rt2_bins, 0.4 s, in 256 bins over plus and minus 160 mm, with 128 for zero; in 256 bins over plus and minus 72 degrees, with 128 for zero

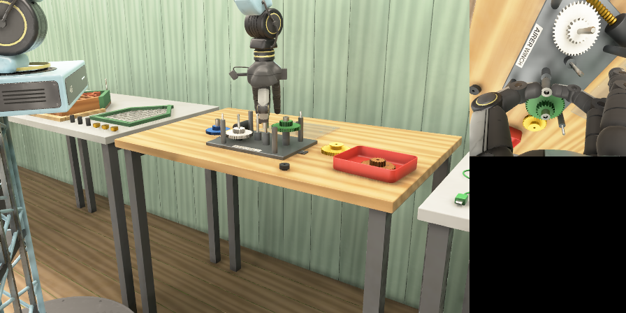R 679 157 89, 1 3 -100, 33 94 4, 12, tips 0 -21 158, 30 109 169, 0 15 160, -30 111 168. Base. Camera 354 -1092 387, 17 94 -30, 98 -19 -3

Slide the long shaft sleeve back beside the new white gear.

0 128 128 163 128 128 129 255 128 128 128 128 125 130 128 128 128 128 125 129 128 128 128
